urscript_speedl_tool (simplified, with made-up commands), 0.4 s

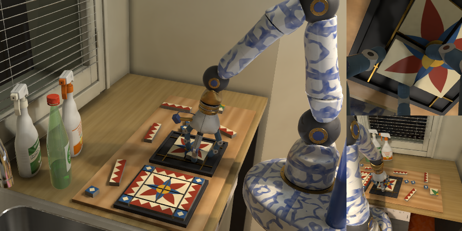R 100 683 1094, -14 99 3, 33 2 94, 59, tips 0 -35 146, 34 19 146, -34 19 147. Base. Camera 725, 2 45 89, 100 -4 0

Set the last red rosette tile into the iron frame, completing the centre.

speedl(in_tool([0.001, -0.003, 0.001, 0.00, 0.00, 0.00]), a=5)
rq_move(135)
set_thumb([0.000, -0.016, 0.000])
set_index([0.014, 0.007, 0.000])
set_middle([-0.014, 0.009, 0.001])
set_base([0.000, 0.000, 0.000])
